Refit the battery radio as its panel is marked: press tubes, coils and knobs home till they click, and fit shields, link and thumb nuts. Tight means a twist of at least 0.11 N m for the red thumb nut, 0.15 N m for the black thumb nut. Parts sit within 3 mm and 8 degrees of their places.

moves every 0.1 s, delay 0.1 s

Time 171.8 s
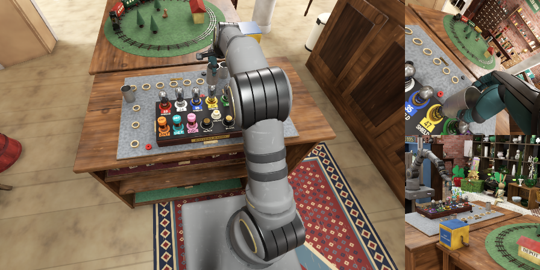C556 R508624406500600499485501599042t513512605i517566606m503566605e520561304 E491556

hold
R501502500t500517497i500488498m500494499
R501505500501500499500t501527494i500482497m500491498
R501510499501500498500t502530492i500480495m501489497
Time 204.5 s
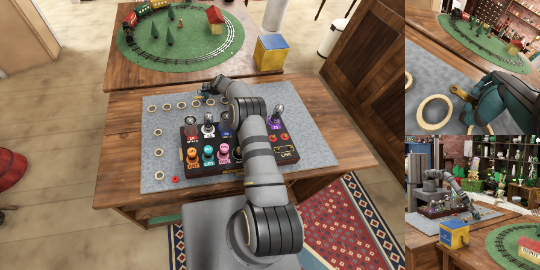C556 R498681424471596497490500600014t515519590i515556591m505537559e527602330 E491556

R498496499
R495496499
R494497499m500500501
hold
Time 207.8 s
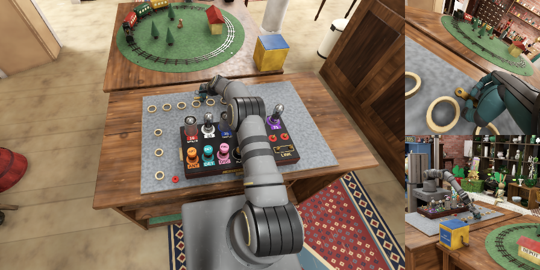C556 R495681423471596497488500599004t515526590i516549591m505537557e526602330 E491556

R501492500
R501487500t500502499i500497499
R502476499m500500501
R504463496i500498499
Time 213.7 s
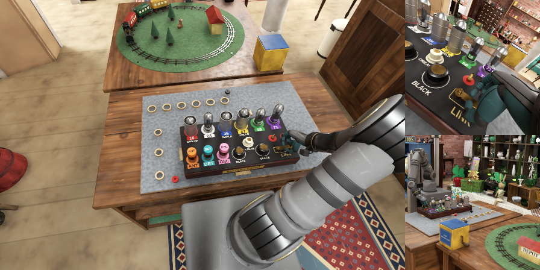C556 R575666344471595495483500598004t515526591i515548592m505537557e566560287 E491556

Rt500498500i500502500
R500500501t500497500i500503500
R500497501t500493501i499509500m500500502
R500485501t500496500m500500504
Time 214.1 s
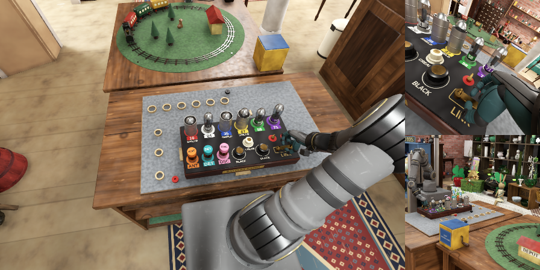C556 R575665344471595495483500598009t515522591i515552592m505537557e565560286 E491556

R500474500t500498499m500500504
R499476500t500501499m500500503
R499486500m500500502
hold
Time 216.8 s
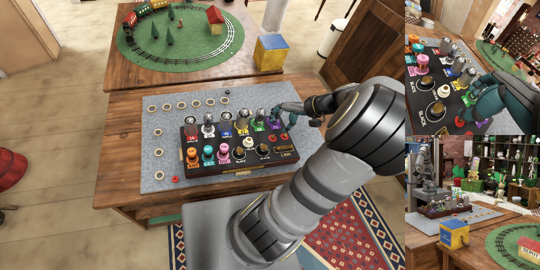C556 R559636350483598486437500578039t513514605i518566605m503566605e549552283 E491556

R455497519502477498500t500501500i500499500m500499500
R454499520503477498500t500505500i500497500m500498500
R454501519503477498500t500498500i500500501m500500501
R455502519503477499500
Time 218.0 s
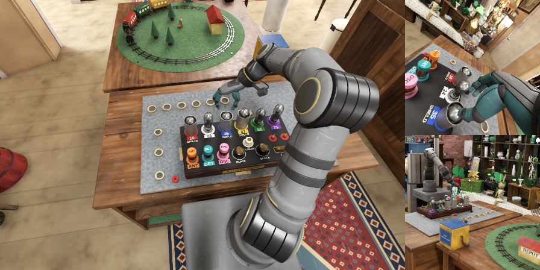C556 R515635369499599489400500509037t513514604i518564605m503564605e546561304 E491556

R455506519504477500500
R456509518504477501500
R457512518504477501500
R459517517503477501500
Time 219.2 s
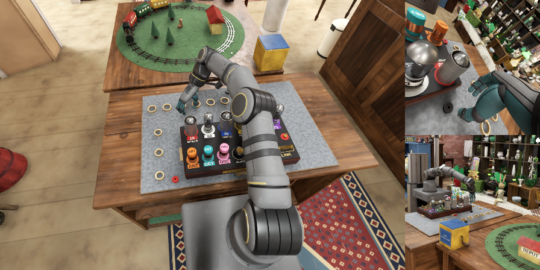C556 R484660382500600499421500439037t513514604i518564605m503564605e527598329 E491556

hold
R501511500
hold
hold
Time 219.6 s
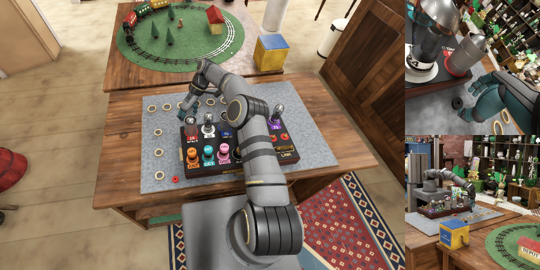C556 R484668382500600500422500438037t513514604i518564605m503564605e527601330 E491556

R500501500
R500502500
R501512499
R501522497t500503500i500497500m500498500
R501526497t500505500i500495500m500496500
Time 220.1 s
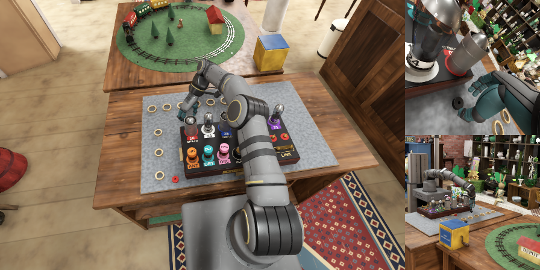C556 R484670382500600500422500438037t513514604i518564605m503564605e527603330 E491556

R501524498i500494500
R501516499t500504500i500494500m500496500
Rt500504500i500494500m500496500
Ri500494500m500496500
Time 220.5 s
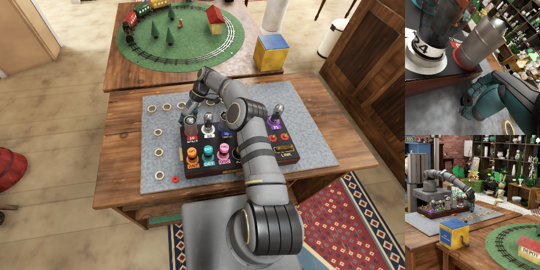C556 R484676381500600500422500438026t513519604i518557606m504559605e527605330 E491556

Rt500504500i500494500m500496500
Rt500499500i500499499m500496500
Ri500500499m500496500
R500494501m500496501
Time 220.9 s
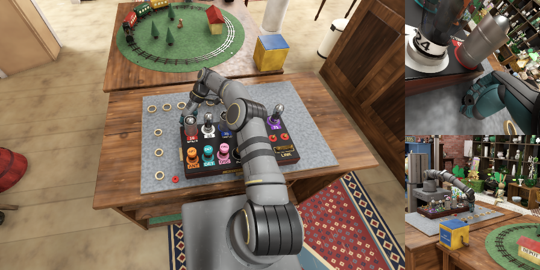C556 R484677381500600500422500438022t513520605i518554605m504555605e527605330 E491556

R500480501t500502500m500501500
R502463500500499501500t500507499i500497500m500500499
R504448499500498501500t500511498i500494499m500499499
R508440497500497500500m500497499
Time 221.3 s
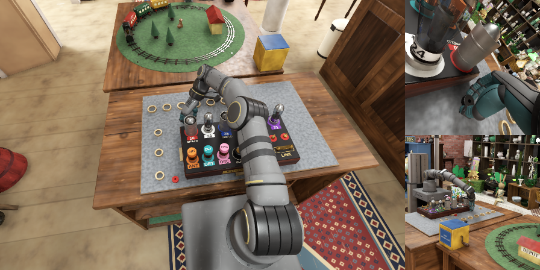C556 R484669381500600500422500437020t513521604i518554605m503555605e528600330 E491556

R513437495500496500500t501509498i500493498m500495499
R521438493500496500500t501509498
R529441490500496500500
R535447488500497500500i499494498
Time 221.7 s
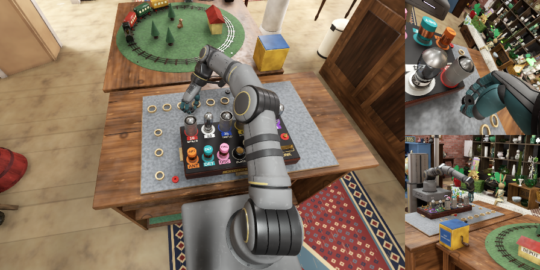C556 R489649380500600501425500434019t513522604i518553605m503554605e532587326 E491556

R538455487499497500500
R532468488
R521482492499498500500
R509493496
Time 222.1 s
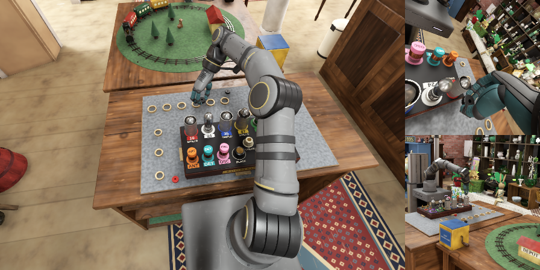C556 R500634376499600500427500432019t513521604i518553605m503553605e538578321 E491556

hold
hold
hold
B497497500
B489489500
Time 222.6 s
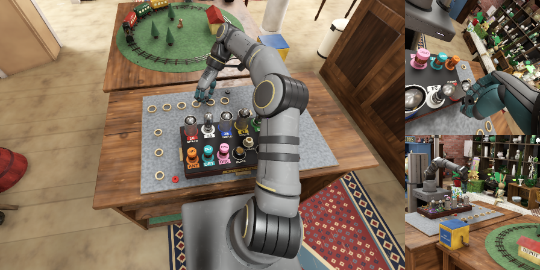C556 R501633376500600500427500431019t513521604i518553605m503553605e538578321 E491556

B478477500
B468467501
B462461501
B461459500
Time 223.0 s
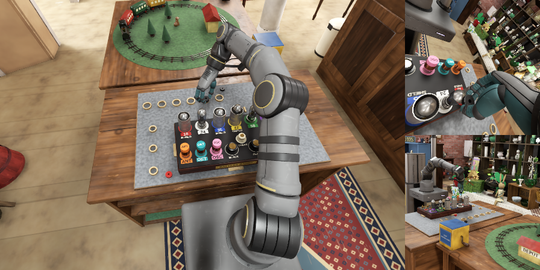C556 R501633375500600500427500431019t513521604i518553605m503553605e541578319 E491556

R500501500 B463461500
B470468501
B480479501
B491491500
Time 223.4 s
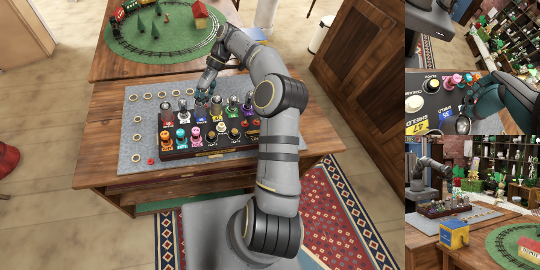C556 R501633376499600500427500431019t513521604i518553605m503553605e538578321 E491556

hold
hold
hold
hold
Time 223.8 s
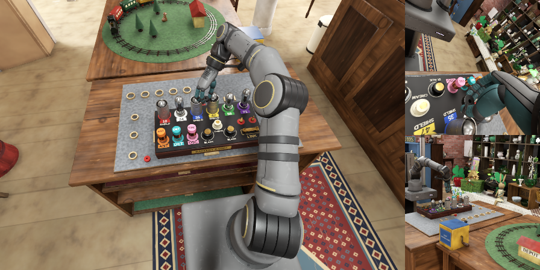C556 R501633376500600500427500431019t513521604i518553605m503553605e538578321 E491556

R515509494500498500500
R530518490500496500500
R545526485500494500500
R551529482500494500500
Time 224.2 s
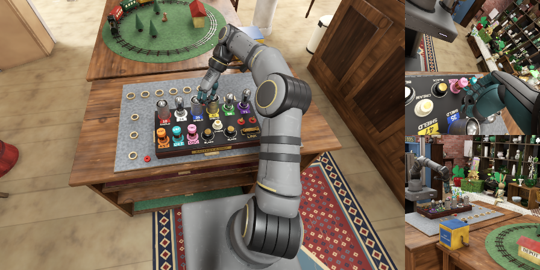C556 R506636374500600500429500430019t513521604i518553605m503553605e542577320 E491556

R554530481500493500500
R554531481500493500500
R554531481500493500500
R553530482500493500500
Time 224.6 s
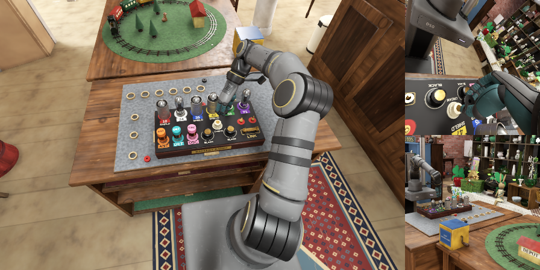C556 R523646368499600500435500424019t513521604i518553605m503553605e550575316 E491556

R548527483500494499500
R540523486500495499500
R526516491
R513509495500498500500
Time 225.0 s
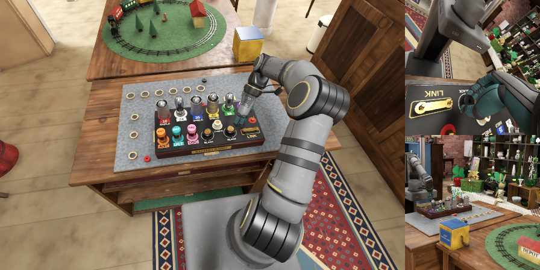C556 R538654363500600501440500420019t513521604i518553605m503553605e555575315 E491556

hold
hold
R500501500
hold
R500502500498500499500t501511497i500494498m500495497
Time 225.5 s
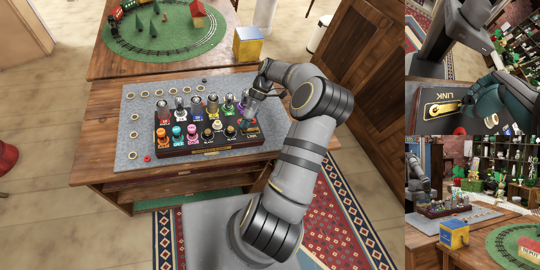C556 R541656362500600501441500420019t513521604i518553605m503553605e555576315 E491556

R500504500497500498500
R500507500496500497500
R500510501i499494498
R500511500
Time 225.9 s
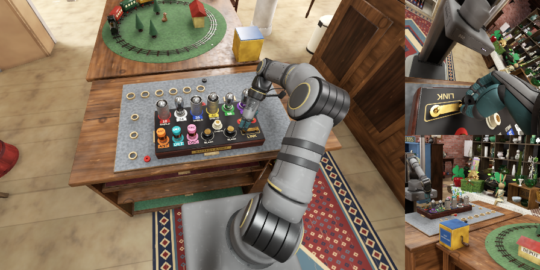C556 R541657362502600497441499420018t513521604i518552605m503553604e555577316 E491556

R500511500
R500510500
R500508500
R500505501500506500500
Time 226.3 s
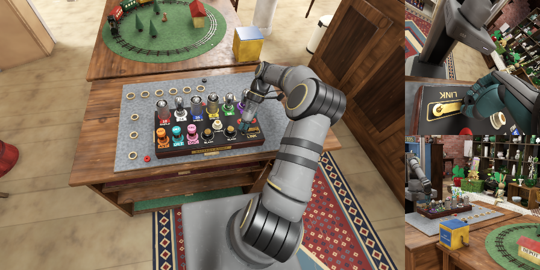C556 R541660362502600497441499420019t513521604i517552605m503553604e555579317 E491556

R500503500500516500500
R500502500500532500500
R499502500501549500500
R499502501500561500500m501496499
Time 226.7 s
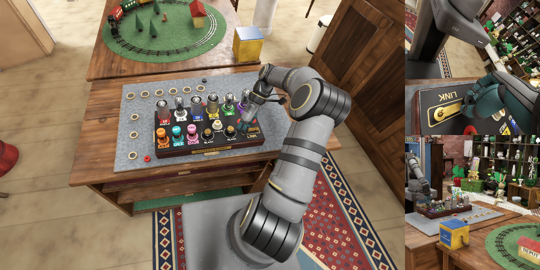C556 R540661362502600496420499440019t512521604i517552605m503553604e557576314 E491556

R499501501500567501500
R499501502500569501500
R500501502500570501500
R500502502500570500500
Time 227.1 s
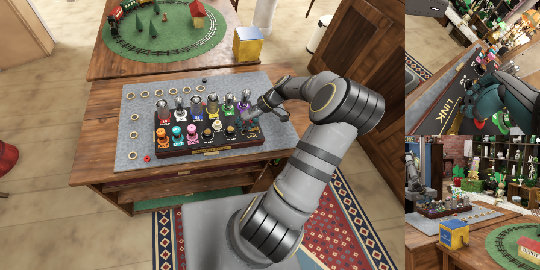C556 R540661362498600497401499512019t512521604i517552605m504553605e560567303 E491556

R500501502500570500500
R500501503500569500500
R501501503501568500500
R502502502501561500500
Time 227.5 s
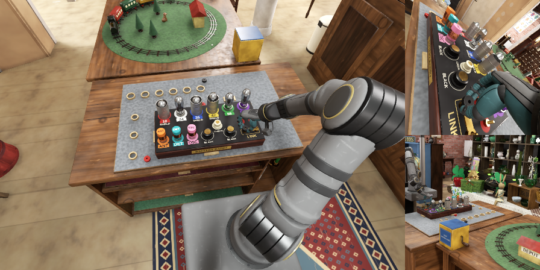C556 R539660363496600499439498579019t513520604i517551604m504552604e556558293 E491556

R502503500499547500500e488488484
R501503499498533500500e474488495
R501503500499525500500
R500502500500523500500
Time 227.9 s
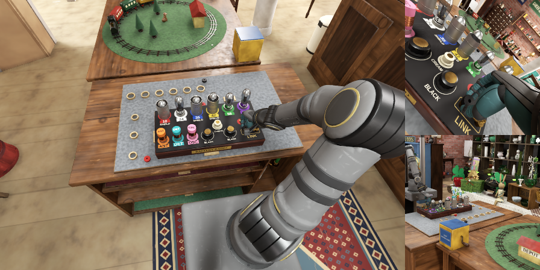C556 R540661363496600500480499598019t513521604i517552605m504553605e550554289 E491556

R501502501501523500500
R501502501500522500500
R501502501500521500500
R501503500500519500500
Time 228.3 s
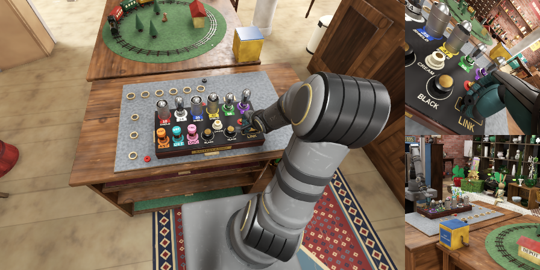C556 R540661363496600501505499600019t513521604i517552605m504553605e538552291 E491556

R500503500500518500500
R501502500500518500500
R501502501500518500500
R501502501500518500500
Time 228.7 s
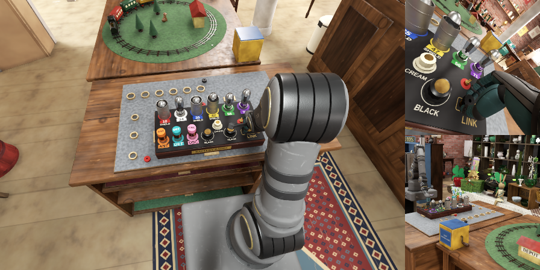C556 R540661363496600502525499597019t513522604i517553605m504553605e526553291 E491556

R501502501500517499500
R501502501500519499500
R501502501499532500500
R502502501500549500500
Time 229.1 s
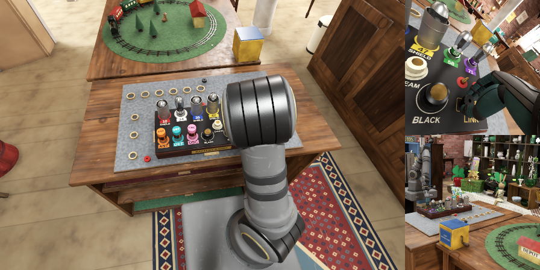C556 R540661363497600502546499589019t513522604i517553605m504553605e512556291 E491556

R502501501500562499500
R502501501501568498500
R502501500501570499500
R502502500500570499500
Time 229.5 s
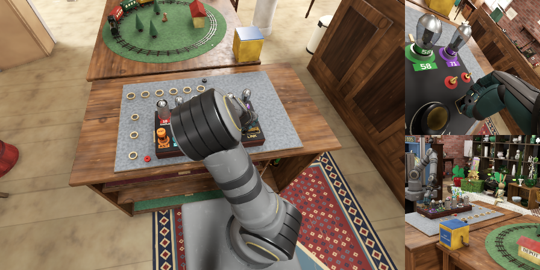C556 R541661363499600504593500536019t512521604i517552605m504553605e499564294 E491556

R502502499500570499500
R502502499499569499500
R502501499500560500500
R502501499500548500500
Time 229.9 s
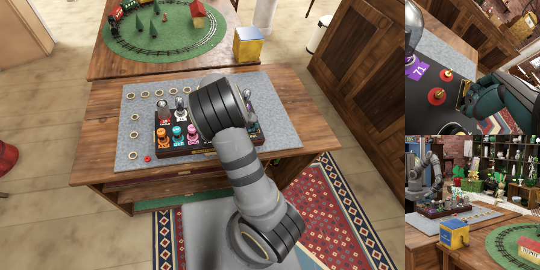C556 R541661363503600503592499461019t512521604i517552605m504553605e508568307 E491556

R501501499500531501500
hold
R501501500
hold
